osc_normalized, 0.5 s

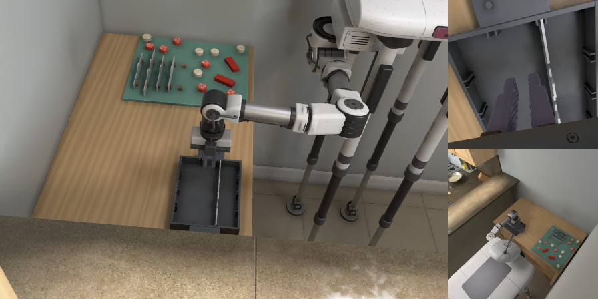R 594 372 86, 0 0 -100, -100 1 0, 13. Base. Camera 602 1287 1140, -4 -68 -74, -100 -3 8

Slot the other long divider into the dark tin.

[0.341, -0.657, 0.016, 0.000, 0.000, 0.000, 0.70, 0.000, 0.000, 0.000]
